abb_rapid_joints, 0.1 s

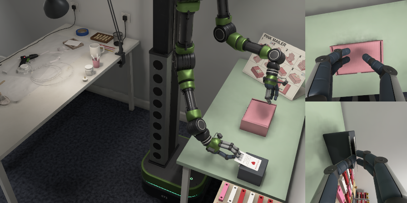R joints 50 -9 64 60 -38 -93, 448 -408 888, 100 -3 -9, 9 0 100, 0, tips 0 -6 145, 12 7 147, -12 7 147. L joints -21 7 87 36 -78 91, 513 -3 976, 22 0 -97, -22 -97 -5, 29, tips 0 24 146, 12 -22 147, -12 -22 147. Torso joints 842. Base. Camera 598 -1575 2052, -37 71 -60, 89 46 0
T_ROB_R: MoveAbsJ [50.4,-9.1,63.7,60.2,-38.0,-92.9], vmax, fine, tool0;
T_ROB_R: g_MoveTo 0.0;
T_ROB_R: Set_thumb [0.0,-6.2,144.9];
T_ROB_R: Set_index [11.5,6.7,146.6];
T_ROB_R: Set_middle [-11.5,6.6,146.6];
T_ROB_L: MoveAbsJ [-21.2,6.6,86.6,36.1,-77.6,90.6], vmax, fine, tool0;
T_ROB_L: g_MoveTo 28.5;
T_ROB_L: Set_thumb [0.0,23.7,145.5];
T_ROB_L: Set_index [11.5,-22.1,146.7];
T_ROB_L: Set_middle [-11.5,-21.8,146.8];
Set_torso [842.4];
Set_base [0.0,0.0,0.0];

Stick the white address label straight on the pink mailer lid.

T_ROB_R: MoveAbsJ [50.3,-12.2,72.0,54.8,-40.7,-85.9], vmax, fine, tool0;
T_ROB_R: Set_thumb [0.0,2.4,140.8];
T_ROB_R: Set_index [11.5,-1.0,143.2];
T_ROB_R: Set_middle [-11.5,-1.3,143.3];
T_ROB_L: g_MoveTo 29.0;
T_ROB_L: Set_thumb [0.0,23.9,145.9];
T_ROB_L: Set_index [11.5,-22.4,146.8];
T_ROB_L: Set_middle [-11.5,-22.2,146.9];
Set_base [0.1,-0.1,0.0];
